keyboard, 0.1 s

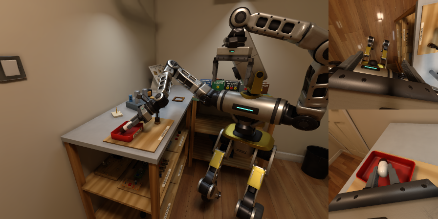R -181 351 668, -79 57 -23, -27 1 96, 26. L 256 108 579, 0 100 0, -75 0 66, 110. Base. Camera 408, 0 37 93, 100 1 0

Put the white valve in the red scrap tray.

R> z22
